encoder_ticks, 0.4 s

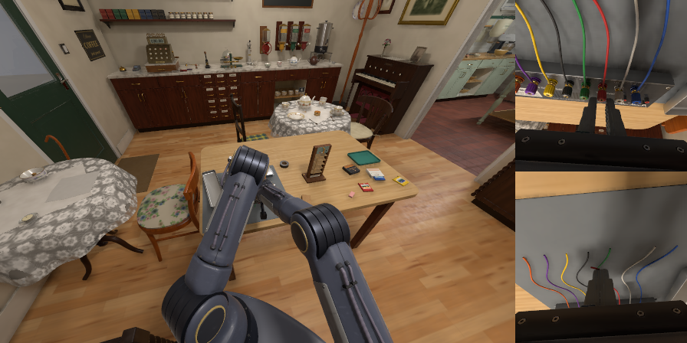R joints -52 78 -11 57 -11 31 14, 526 302 789, 37 33 -87, -67 74 0, 0. L joints -8 58 -49 75 9 14 22, 655 464 809, 48 42 -77, -67 74 0, 12. Torso joints 435. Camera 48 42 1457, 66 35 -66, 47 -88 0
1462,2941,1926,2692,1920,2396,2204,0,1954,2703,1495,2906,2152,2209,2295,12,435

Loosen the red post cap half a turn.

1462,2942,1927,2690,1920,2397,2204,3,1952,2703,1494,2906,2152,2212,2295,22,435
